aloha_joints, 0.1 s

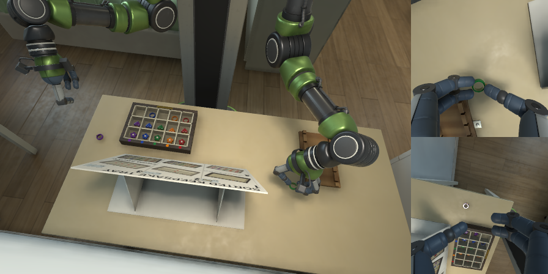R joints 46 -17 133 35 -95 126, 322 -379 173, 0 0 -100, -95 -30 0, 37, tips 0 -28 130, 12 26 130, -12 26 131. L joints 20 4 95 32 -112 55, 486 315 66, 20 7 -98, -33 -93 -14, 14, tips 0 16 130, 12 -16 131, -12 -15 131. Torso joints 686. Base. Camera 716 54 730, -48 -3 -88, -11 99 3
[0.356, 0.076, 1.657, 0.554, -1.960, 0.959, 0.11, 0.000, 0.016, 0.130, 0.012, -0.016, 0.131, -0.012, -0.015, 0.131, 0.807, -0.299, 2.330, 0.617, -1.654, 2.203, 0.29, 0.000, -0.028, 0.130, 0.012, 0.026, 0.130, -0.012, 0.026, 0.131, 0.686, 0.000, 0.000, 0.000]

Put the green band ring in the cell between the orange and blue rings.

[0.358, 0.069, 1.669, 0.555, -1.965, 0.960, 0.00, 0.000, 0.012, 0.128, 0.012, -0.011, 0.129, -0.012, -0.012, 0.129, 0.817, -0.306, 2.337, 0.623, -1.658, 2.195, 0.29, 0.000, -0.027, 0.130, 0.012, 0.026, 0.131, -0.012, 0.026, 0.131, 0.686, -0.009, 0.000, 0.000]
